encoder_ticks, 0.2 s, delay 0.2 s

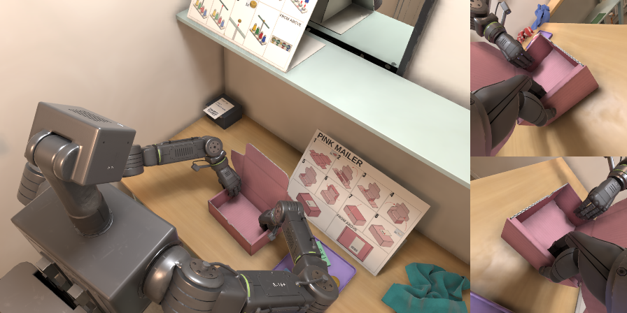R joints 46 38 -74 81 72 -52 -43, 492 -153 896, 1 -23 -97, 21 95 -22, 9, tips 13 26 104, 18 48 103, 4 48 103, -11 47 102, -23 49 91. L joints 49 14 -61 47 86 -66 -88, 542 57 898, 7 2 -100, 22 97 4, 4, tips 12 -31 102, 15 -47 103, 4 -48 103, -10 -49 101, -23 -49 92. Torso joints 903. Base. Camera -95 -419 2052, 53 37 -77, 57 -82 0
2576,2481,1204,2971,2872,1457,1560,9,13,26,104,18,48,103,4,48,103,-11,47,102,-23,49,91,2606,2203,1355,2585,3022,1301,1044,4,12,-31,102,15,-47,103,4,-48,103,-10,-49,101,-23,-49,92,903,0,0,2048

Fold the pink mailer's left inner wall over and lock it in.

2611,2516,1220,3053,2877,1401,1607,29,13,13,104,17,63,105,4,62,105,-11,62,102,-24,61,92,2604,2199,1357,2577,3025,1304,1038,1,16,-56,90,16,-34,97,4,-41,99,-10,-46,100,-23,-49,92,903,0,0,2048
